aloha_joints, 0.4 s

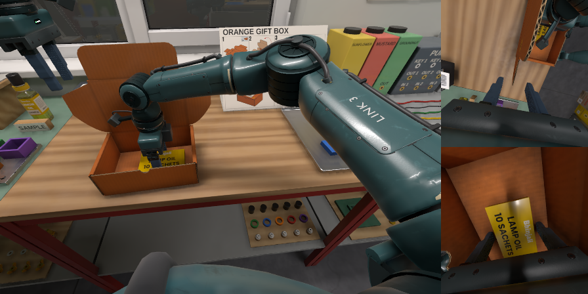R joints 100 2 -110 69 106 -76 -19, 509 29 821, 0 0 -100, 99 -14 1, 88. L joints 112 16 -98 38 108 -105 -75, 605 197 1037, -1 -5 -100, -99 14 1, 46. Torso joints 275. Base. Camera 109 -24 1209, 70 -21 -68, -29 -96 0
[1.952, 0.284, -1.717, 0.655, 1.881, -1.830, -1.313, 0.42, 1.741, 0.038, -1.914, 1.200, 1.853, -1.328, -0.329, 0.80, 0.275, 0.000, 0.000, 0.000]

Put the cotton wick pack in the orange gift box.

[1.954, 0.287, -1.717, 0.662, 1.881, -1.829, -1.310, 0.42, 1.774, 0.046, -1.887, 1.210, 1.868, -1.365, -0.326, 0.80, 0.276, 0.000, 0.000, 0.000]
